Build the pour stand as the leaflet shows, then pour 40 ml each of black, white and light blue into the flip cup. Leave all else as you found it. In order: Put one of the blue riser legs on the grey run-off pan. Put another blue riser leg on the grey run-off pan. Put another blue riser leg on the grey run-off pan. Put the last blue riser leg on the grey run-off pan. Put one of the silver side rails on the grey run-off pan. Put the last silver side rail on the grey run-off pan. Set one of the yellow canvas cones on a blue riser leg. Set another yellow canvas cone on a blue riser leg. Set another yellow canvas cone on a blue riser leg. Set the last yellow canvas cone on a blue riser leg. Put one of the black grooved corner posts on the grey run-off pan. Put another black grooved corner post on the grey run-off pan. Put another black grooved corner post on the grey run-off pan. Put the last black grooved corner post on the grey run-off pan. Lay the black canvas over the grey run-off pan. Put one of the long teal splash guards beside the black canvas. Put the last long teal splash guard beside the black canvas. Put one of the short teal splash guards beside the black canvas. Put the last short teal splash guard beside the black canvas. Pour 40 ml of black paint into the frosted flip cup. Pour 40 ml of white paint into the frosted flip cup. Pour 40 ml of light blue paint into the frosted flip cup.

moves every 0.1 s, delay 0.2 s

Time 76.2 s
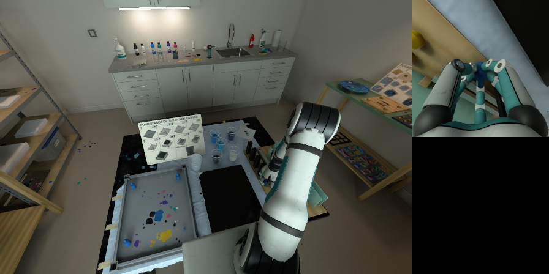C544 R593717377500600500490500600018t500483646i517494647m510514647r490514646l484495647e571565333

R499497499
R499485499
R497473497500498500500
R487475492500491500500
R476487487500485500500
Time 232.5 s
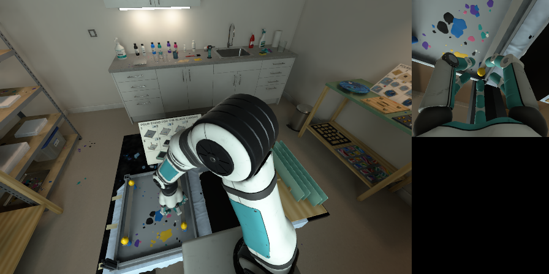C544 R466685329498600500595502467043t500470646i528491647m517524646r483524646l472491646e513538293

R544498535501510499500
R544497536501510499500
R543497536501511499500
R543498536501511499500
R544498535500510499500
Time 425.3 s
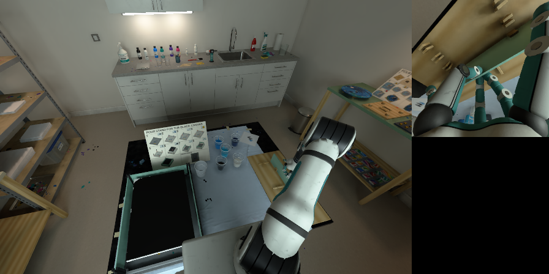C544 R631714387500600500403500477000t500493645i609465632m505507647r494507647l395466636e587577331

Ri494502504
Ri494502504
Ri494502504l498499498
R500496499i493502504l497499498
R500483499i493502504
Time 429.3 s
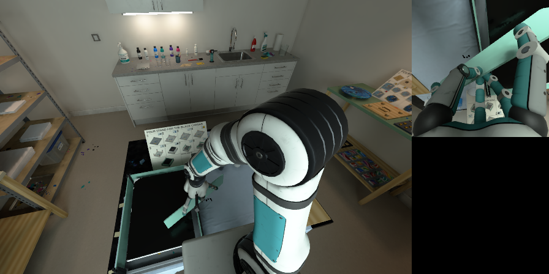C544 R488680335497600506437493577000t500494645i589472645m505507647r494507647l402468641e527534287

R464499459500508501500t498522483
R466499457500509501500t498522483r515484485
R469499454500510501500t498522483
R472500453500510501500t498522483
R475500451500511501500t498522483
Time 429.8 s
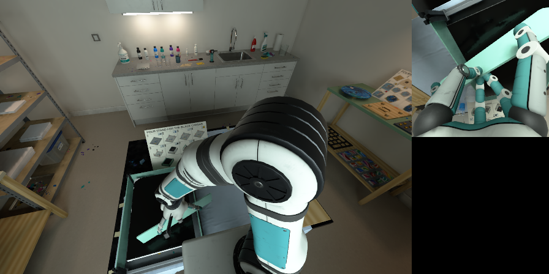C544 R468680314497600508450491586000t500494645i589472645m505507647r494507647l402468641e522534282

R477499450500512501500t498522483m483477478
R480499451500513501500t498522483
R483499455500512501500t498522484
R489501467500509501500t498522484r515484486
R494502480499506501500t498522483
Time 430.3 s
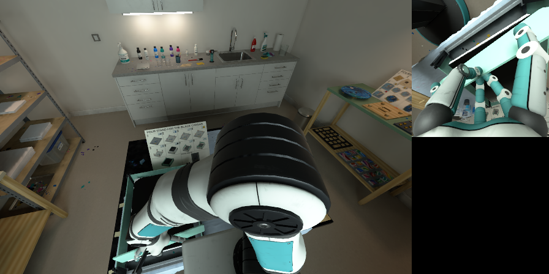C544 R456680288498599511471489595000t500494645i589472645m505507647r494507647l402468641e516534275

R497502491t498522484
R499502498t498522484
Rt498522484
Rt498522484
R501500500t498522484
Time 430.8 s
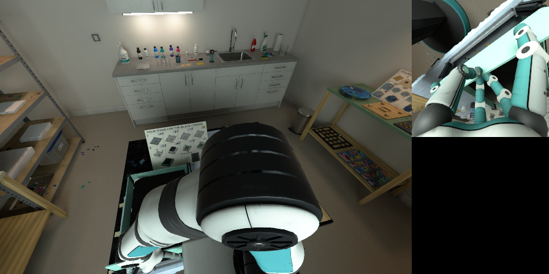C544 R454682281498599510478489597000t500494645i589472645m505507647r494508648l402468641e513535272

Rt498522484
Rt498522483
Rt498522483
Rt497522483m483476477
Rt497522483
R501499501t497521483
R502499501t497521483
R502499501t497521484r516484486
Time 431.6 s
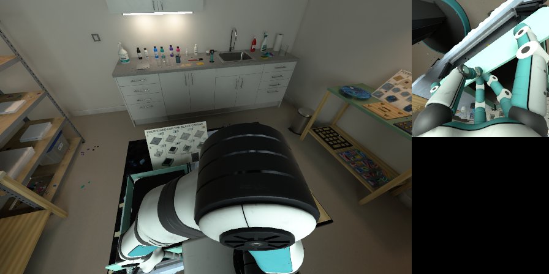C544 R454682281498599510478490597000t500494645i589472645m505507647r494508648l402468641e513536272

Rt497521484
Rt497521484m482476477
Rt497521484
Rt497521485
Rt497521485
Rt497521484
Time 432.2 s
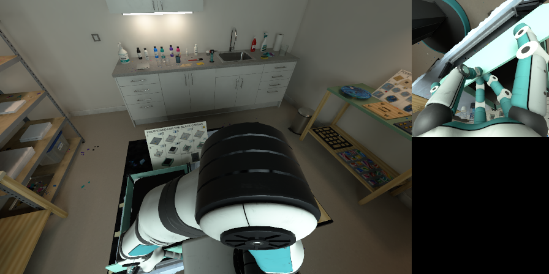C544 R454682281498599510478490597000t500494644i589472645m505507647r494508648l402468641e513535272

Rt497521484
Rt497521484
Rt497521484r516485486
Rt497521484m482476476
R501500501t497521484
R502502502500501501500t497521484
R502504503500501502500t497521484
R502503503t497521484
R501501502500501501500t497521484
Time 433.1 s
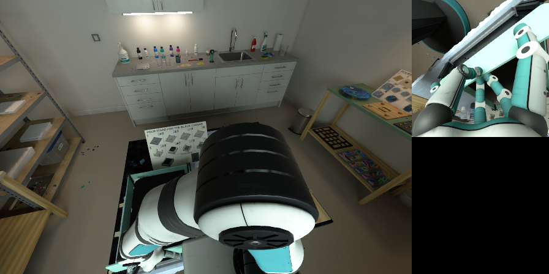C544 R454683281497599510478489597000t500494645i589472645m505507647r494508648l402468641e513536272

Rt497521484
Rt497521484
Rt497521484
Rt497521484
Rt497521484
Rt497521484
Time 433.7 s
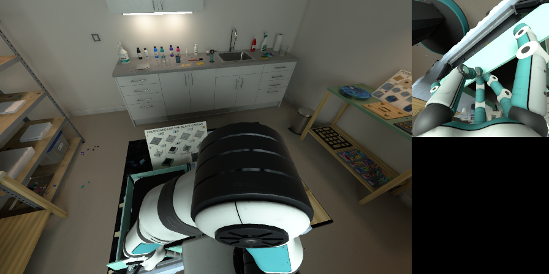C544 R454684282496599510480489597000t500494645i589472645m505507647r494508648l402468641e512536272

R501500500t497521484m481475476
Rt497521484
R501500500500500501500t496521484
R501500500t496521485
R502501500t496521485
R502502500t496521484
R501502500t496521484
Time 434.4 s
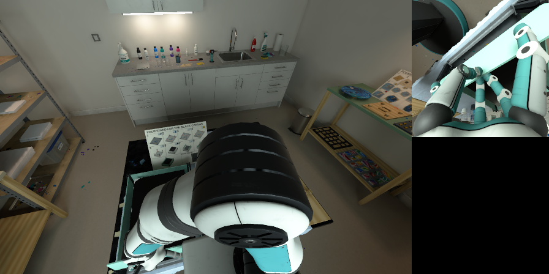C544 R454684282495599510480489597000t500494645i589472645m505507647r494508648l402468641e512536272

R501503500500500501500t496521484m481475475
R502503501t496521484
R504502501t496521484
R503501501t496521484
R501501500500500499500t496521484
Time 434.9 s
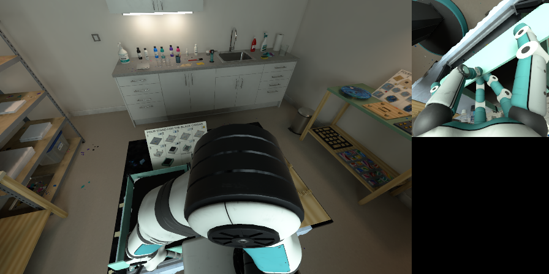C544 R455686282494599510480489597000t500494645i589472645m505507647r494508648l402468641e511536273

R500502500t496521484
R499502500500500499500t496521484
R499502500500500499500t496521484
Rt496521484
R500501500t496521484
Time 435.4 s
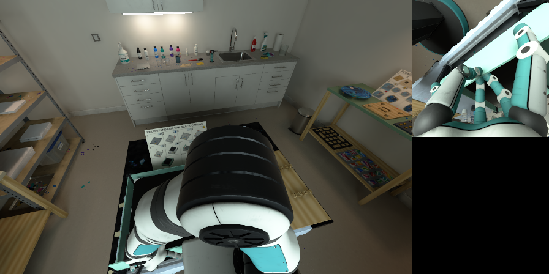C544 R454687282496599510480489597000t500494645i589472645m505507647r494508648l402468641e509537273

R501500500t496521485
Rt496521485
Rt496521485
Rt496521484
R501500500t496521484
R501502500t496521484
R501505499t496521485
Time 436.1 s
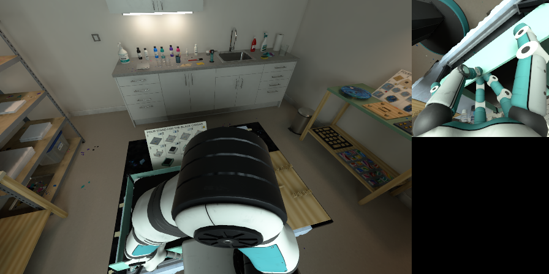C544 R454688282496599510480489597000t500494645i589472645m505507647r494508648l402468641e508537273

R501506499t496521485
R501507499t496521485
R501507499t496521484
R501507499t496521484
R501505499500500500500t496521484
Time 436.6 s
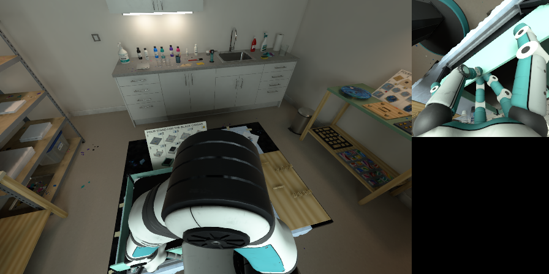C544 R454691282497599510480489597000t500494645i589472645m505507647r494508648l402468641e505539273

R501503500t496521484
R501501500t496520484m481475474r517485486
Rt496520484
Rt496520485
Rt497519486m485476479r515479481
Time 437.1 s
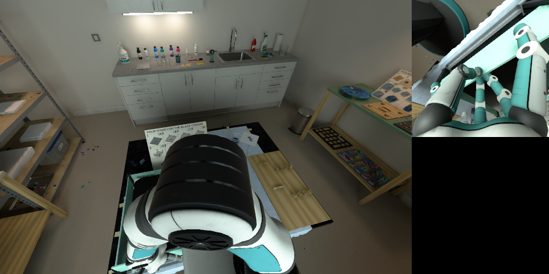C544 R454694281497599510480489597000t500494645i589472645m505507647r494508648l402468641e502540273

R501503500t497519486
R501511499t496520486m483476477r518480481
R501517499t496520485
R502519499t496520485
R502519500t496520485
R502520500t496520485r518481481
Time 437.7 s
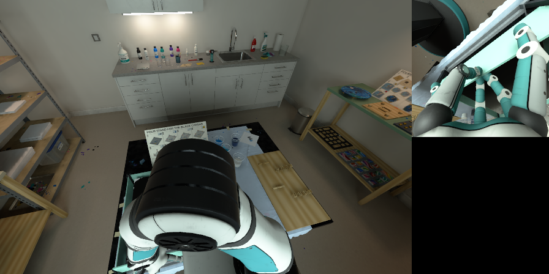C544 R454698281497599510480489597000t500493645i589472645m505507647r494507647l402468641e497542273

R501518500t496520485m483476477
R501514500t496520486
R501510500t496520486
R501507500t496520486
R501503500t496520486
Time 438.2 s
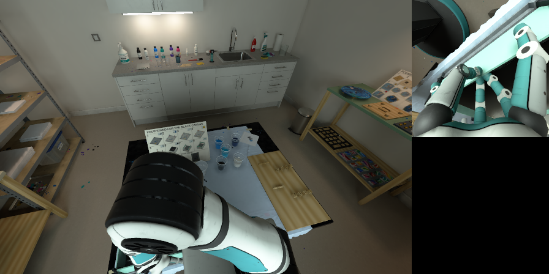C544 R455707281497599510480489597000t500493645i589472645m505507647r494507647l402468641e488549273

Rt496520486
Rt496520486
R501500500t496520486
Rt496520486m483475477
Rt498512493m490485489r511489491l499500499
Rt500501499m499499499r501499499l499500500
Rt500499500m500501500r500501500
hold
